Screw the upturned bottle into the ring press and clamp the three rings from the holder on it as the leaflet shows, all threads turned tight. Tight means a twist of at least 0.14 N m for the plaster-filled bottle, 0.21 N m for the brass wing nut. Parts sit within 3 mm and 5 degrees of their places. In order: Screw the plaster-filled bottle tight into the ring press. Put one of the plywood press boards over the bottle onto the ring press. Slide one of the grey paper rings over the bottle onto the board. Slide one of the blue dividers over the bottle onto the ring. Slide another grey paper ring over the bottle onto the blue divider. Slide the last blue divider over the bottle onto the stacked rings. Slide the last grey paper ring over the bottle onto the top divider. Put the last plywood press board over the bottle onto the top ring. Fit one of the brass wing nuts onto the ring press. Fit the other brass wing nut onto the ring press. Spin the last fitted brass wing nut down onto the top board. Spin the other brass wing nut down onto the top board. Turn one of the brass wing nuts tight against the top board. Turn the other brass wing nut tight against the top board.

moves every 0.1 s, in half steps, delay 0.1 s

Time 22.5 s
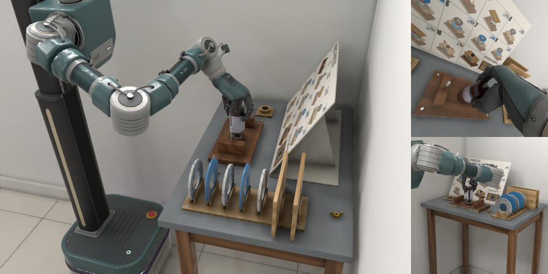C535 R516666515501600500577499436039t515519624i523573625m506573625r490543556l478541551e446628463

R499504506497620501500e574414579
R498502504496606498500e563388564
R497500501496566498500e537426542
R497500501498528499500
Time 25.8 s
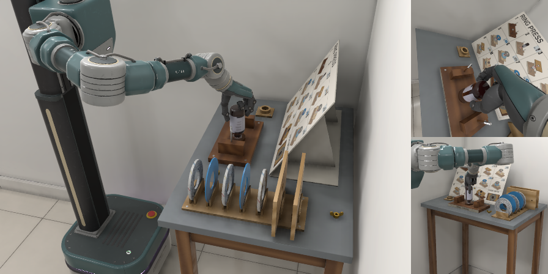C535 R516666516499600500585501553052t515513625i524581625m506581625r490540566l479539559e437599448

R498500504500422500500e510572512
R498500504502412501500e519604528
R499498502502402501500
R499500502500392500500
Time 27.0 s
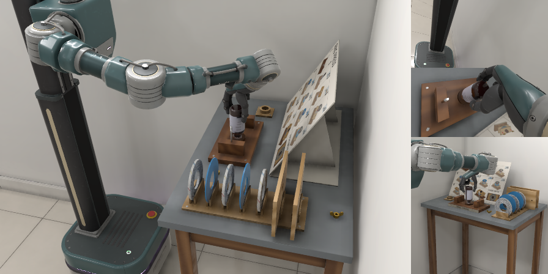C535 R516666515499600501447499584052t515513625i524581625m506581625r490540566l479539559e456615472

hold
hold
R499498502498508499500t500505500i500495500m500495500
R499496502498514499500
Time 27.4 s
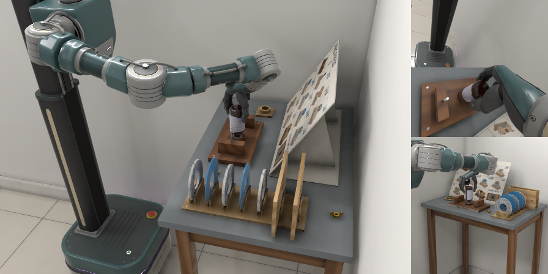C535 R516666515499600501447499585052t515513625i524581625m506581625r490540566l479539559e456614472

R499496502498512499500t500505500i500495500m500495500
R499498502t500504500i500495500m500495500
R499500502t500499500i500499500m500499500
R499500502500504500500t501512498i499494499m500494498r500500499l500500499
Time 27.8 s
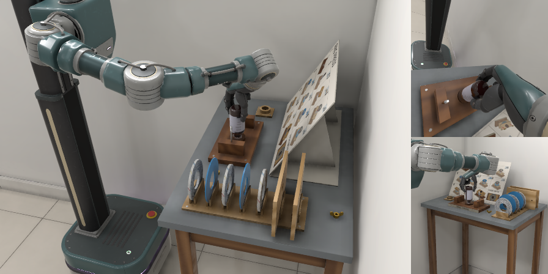C535 R516666515500600500452500588043t515517625i524576625m506576626r490540566l479539559e455615471

R497500501500528500500t502525494i499488498m499488496r500500497l500500498
R497500501498556499500t503535489i498483496m499484494l501500497e466500448
R496500503499588497500t503533490r500500497
R495500504499606497500t503534490i498482496m500483495r500500497l501501497
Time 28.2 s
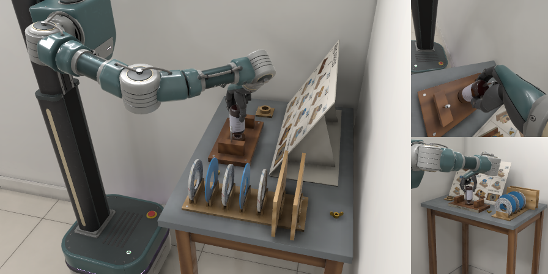C535 R516666515500600499469501595039t515520624i524575625m506574625r490540564l479539557e452615466

R495500504501610498500t503533489
R497500505501602498500r500500497l500500498e445478442
R497500505501594498500t505534489r500500497l500500498
R499500506501586498500
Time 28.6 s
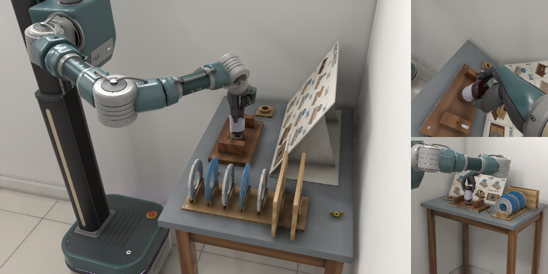C535 R516666515500600499539501592039t514520624i524574625m506574625r490540561l479540555e439614452

R499500506500582500500e485482485
R499500506498582499500r500501498l500501498
R498500508498584499500
R498500508498586499500
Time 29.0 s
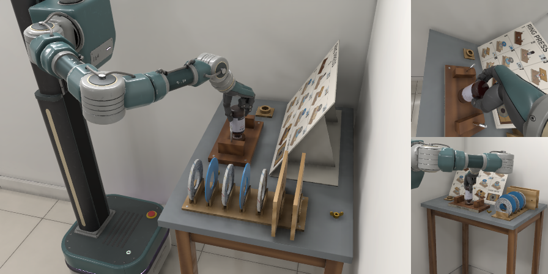C535 R516666515499600499583501555039t514520624i524574625m506574625r490540558l479540553e436609448

R501500507498596499500
R501500507498608499500t507534489r499501499l500501499
R503500508499618497500
R503500508499620497500e569516579
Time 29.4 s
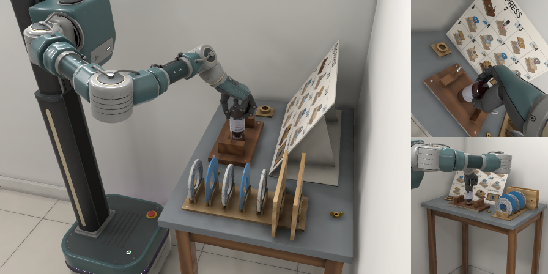C535 R516666515499600500600501493039t513520624i524574625m506574625r490541557l478541551e441611452

R503500506498622499500t507534489r500502499
R503500506497622501500e566516595
R503500506497622501500e563486596
R503500506497618501500e558456593
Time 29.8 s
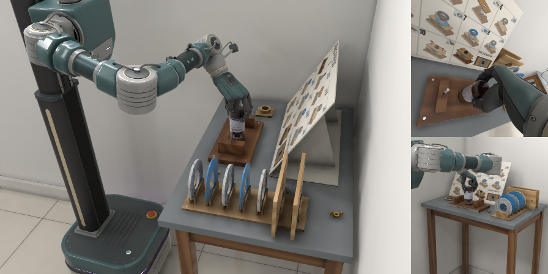C535 R516666515500600501562501422039t513520624i524573625m506574625r490543556l478542550e453615467

R503498506496588498500e539454568
R502498505498544499500t509534489
hold
hold
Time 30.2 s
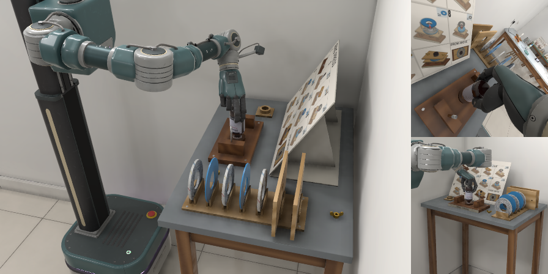C535 R516667516500600499507499400039t512520624i524574625m506575625r490543556l478542550e461608480

hold
R499500502500500500500
hold
hold
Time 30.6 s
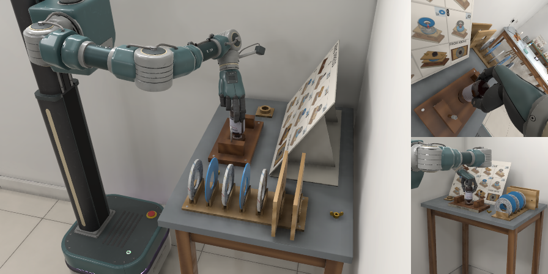C535 R516667516500600500507500400039t514520624i524574625m506574625r490543556l478542550e461608480

hold
R502500505t506526493i498486497m500487496
R503498506t502509499i499495499m500495499
R506498505497498501500t500499500i500501500m500501500e507488513
Rt500499500i500501500m500501500e506484510
Rt501499500i500502500m500502500
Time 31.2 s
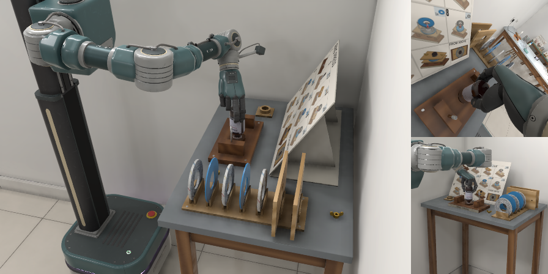C535 R516666516500600499507499400042t513518624i524575625m506576626r490543556l478542550e461606480

Rt501498500i500502500m500501500
Rt501493500i500505500m500504500r500499501l500499501
Rt500494500m501506500r500499502l500499503
Rt500496500i500503500m501505499r500498506l500499503
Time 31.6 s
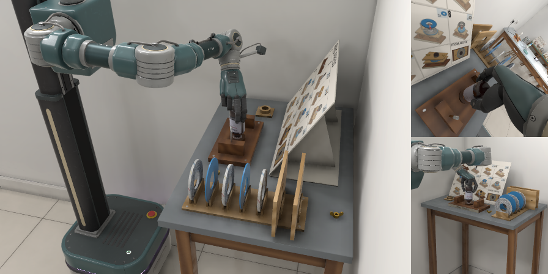C535 R517666516500600499507499400047t515516624i524578625m506578626r490543556l478542550e462606481

Rt500499500m501501500r500499504l501498506
Rt500501500m500498500r500498507l501499503
Rr500499505
R499500502500494500500r500499504l500500502
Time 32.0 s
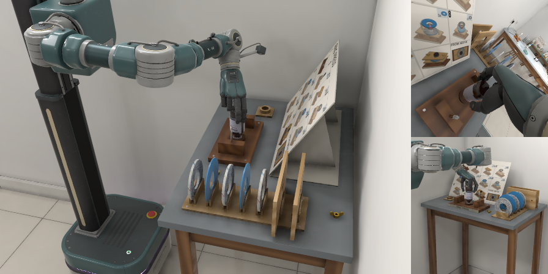C535 R517666516500600499508499400054t515512624i524581625m507582626r490541561l478539556e462606481

R497500501500466500500r500500502
R497500501500432500500
R495498497500404500500l501500502e464472430
R494498499499390502500
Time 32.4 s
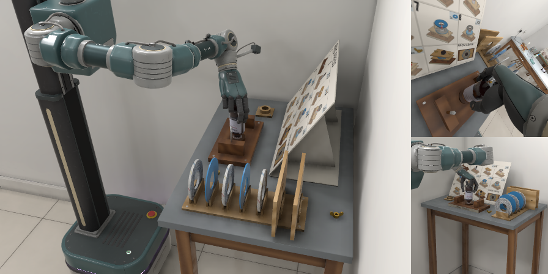C535 R517666516500600499529499404052t515513624i524581625m506581626r490540566l478539558e460604476

R496498500500386500500
R497502501502384501500l500500501e439482419
R497500501502384501500
R499498502500386500500
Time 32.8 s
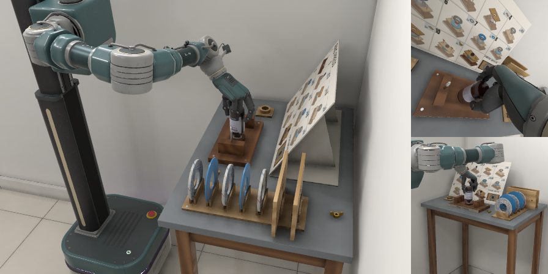C535 R516667515500600499588500452052t515513624i524581625m506581626r490540566l479539559e449600460

R499498502500396500500e448490448
R499500502502406501500
R499498502502414501500
R499502502502422501500
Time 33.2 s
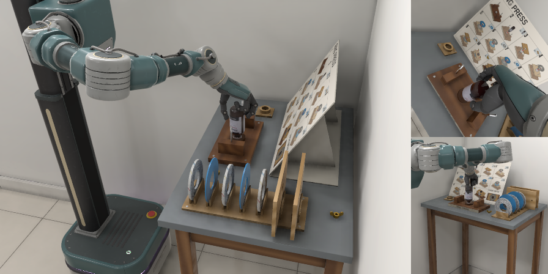C535 R516666515500600498597501523052t515513624i524581625m506581626r490540566l479539560e439597450

R502498501500428500500
R502498501500430500500
R501498503500424500500e506566505
R498498504502420501500e510592512
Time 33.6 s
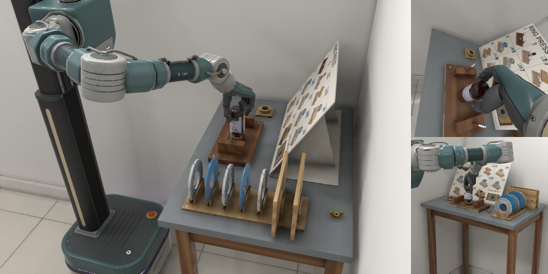C535 R516666515500600498574501568052t515513624i524581625m506581626r490540566l479539560e438598449

R496500503502416501500
R499500502500412500500
R501498503500418500500
R498500504500448500500
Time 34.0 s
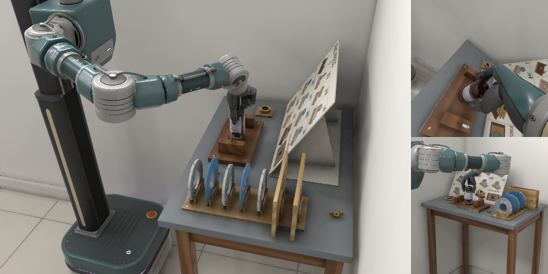C535 R516666515500600499526501597052t515513624i524581625m506581626r490540566l479539560e442612453

hold
hold
hold
R500498504500510500500t500501500i500499500m500498500
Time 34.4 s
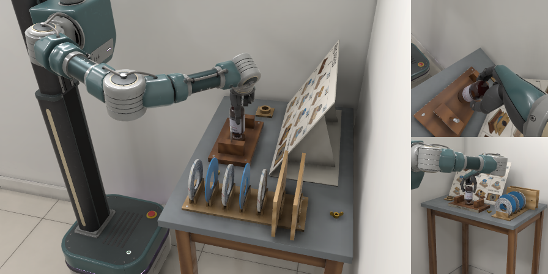C535 R516666515500600500503500600052t515513624i524581625m506581626r490540566l479539560e445613457

R500498504500516500500t500505500i500495500m500495500
R499498502500514500500m500495500
Rt500505500i500495500m500495500
Rt500504500i500495500m500494500
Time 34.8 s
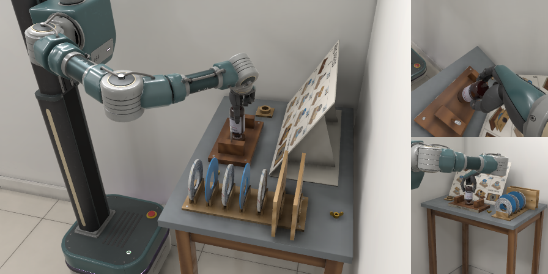C535 R516666515500600500510500599045t515516624i524577625m506577626r490540566l479539560e444613456

R498500504500504500500t500499500i500499500m500499500
R496500503500528500500t501512498i499494499m500494498r500500499l500500499
R497500501500554500500t502526494i499489498m500489496r500500497l501500497
R497500501498572499500t504535489i498484496m499484494e468470466
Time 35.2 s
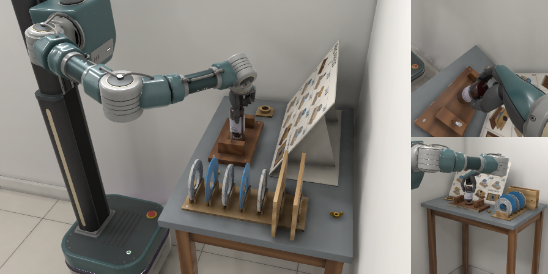C535 R516666515500600500518500598042t514517625i524575625m506574626r490540566l479539560e443613455

R498500504498578499500t504533490r500500497
R497500505498580499500t504534489i498482495m499482494r500500497l501500498e482448479
R497500505500578500500l500500498
R497500505500576500500i498482496r500500497l500500498e497452496
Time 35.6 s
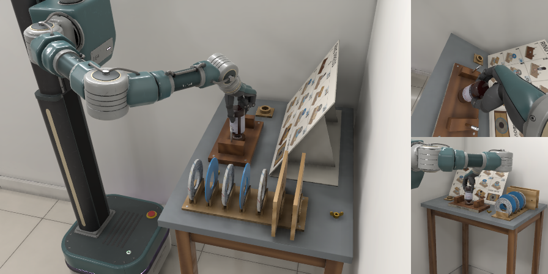C535 R516666515500600499564501577039t514520624i524574625m505574625r490540562l479539556e437606449

R497500505500574500500r500500497l500500498
R497500505500578500500
R499500506500584500500r500501497l500501498
R499500506498592499500
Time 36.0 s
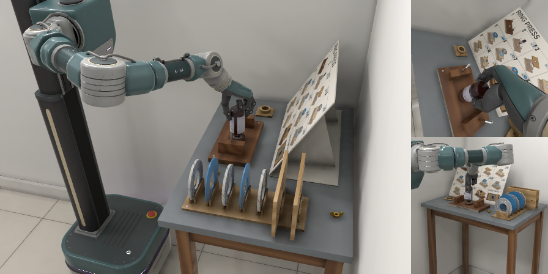C535 R516666515499600500594501535039t513520624i524574625m505574625r490540559l479539554e437600449

R500500509498602499500e550512546
R500500509498608499500t506534489r499501499l500501499e561508561
R501498507498586499500
R501498507498556499500
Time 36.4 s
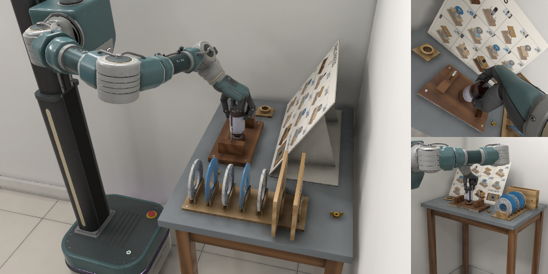C535 R516667516500600500595500469039t513520624i524574625m505574625r490541557l478540552e446601456

R499498506500536500500r500502499l500501499
R499498506499532502500
R501498507499530502500
R501498507499530502500
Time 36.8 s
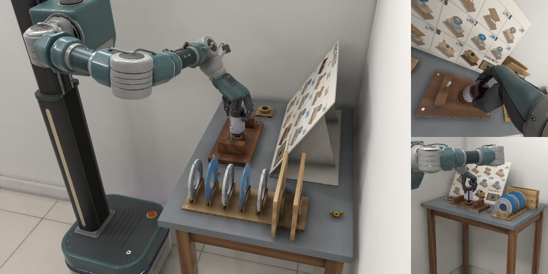C535 R516667516500600500581500441039t511520624i524573625m505574625r490543556l478542551e451603462

R499498506500532500500t511534489m500481494
R499498506500532500500
R499498506500532500500e517502527
R501498507499530502500
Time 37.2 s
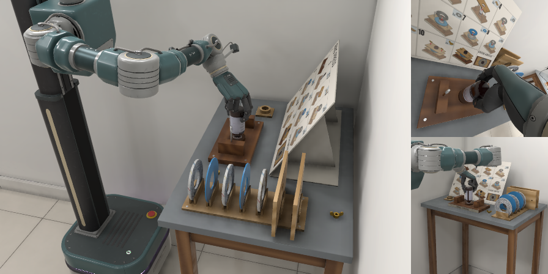C535 R516667516500600500567500426039t510520624i524573625m506575626r490543556l478542551e454605467

R501498507499524502500t513534489
R499498506499518502500
R499498506500514500500
R499500502500500500500t516534489i497482495m499480493
